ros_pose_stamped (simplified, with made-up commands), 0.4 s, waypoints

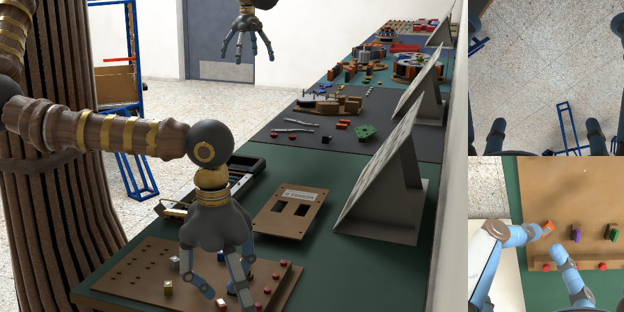R 678 -538 47, 3 4 -100, 72 69 5, 22, tips 0 -21 179, 146 0 157, 0 21 179, -146 0 157. L 249 867 217, 0 0 -100, 0 -100 0, 195, tips 0 110 179, 110 0 179, 0 -110 179, -110 0 179. Base. Camera 1000 -1324 619, -33 88 -35, 94 35 -1
right_pose: {position: {x: 0.6785, y: -0.5380, z: 0.0470}, orientation: {x: 0.393, y: 0.919, z: 0.025, w: 0.008}}
right_gripper: {position: 0.0219}
right_thumb: {thumb_x: 0.0000, thumb_y: -0.0209, thumb_z: 0.1789}
right_index: {index_x: 0.1463, index_y: 0.0000, index_z: 0.1571}
right_middle: {middle_x: -0.0003, middle_y: 0.0206, middle_z: 0.1790}
right_ring: {ring_x: -0.1462, ring_y: 0.0000, ring_z: 0.1574}
left_pose: {position: {x: 0.2489, y: 0.8674, z: 0.2166}, orientation: {x: -1.000, y: 0.000, z: 0.001, w: 0.000}}
left_gripper: {position: 0.1954}
left_thumb: {thumb_x: 0.0000, thumb_y: 0.1098, thumb_z: 0.1788}
left_index: {index_x: 0.1098, index_y: 0.0000, index_z: 0.1788}
left_middle: {middle_x: 0.0000, middle_y: -0.1098, middle_z: 0.1788}
left_ring: {ring_x: -0.1099, ring_y: 0.0000, ring_z: 0.1788}
base: {forward: 0.0000, left: 0.0000, turn_left: 0.000}

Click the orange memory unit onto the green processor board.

right_pose: {position: {x: 0.6785, y: -0.5378, z: 0.0290}, orientation: {x: 0.393, y: 0.919, z: 0.024, w: 0.009}}
right_gripper: {position: 0.0255}
right_thumb: {thumb_x: 0.0000, thumb_y: -0.0212, thumb_z: 0.1789}
right_index: {index_x: 0.1454, index_y: 0.0000, index_z: 0.1572}
right_ring: {ring_x: -0.1462, ring_y: 0.0000, ring_z: 0.1575}
left_pose: {position: {x: 0.2493, y: 0.8672, z: 0.2165}, orientation: {x: -1.000, y: 0.000, z: 0.001, w: 0.000}}
base: {forward: 0.0002, left: 0.0000, turn_left: 0.000}
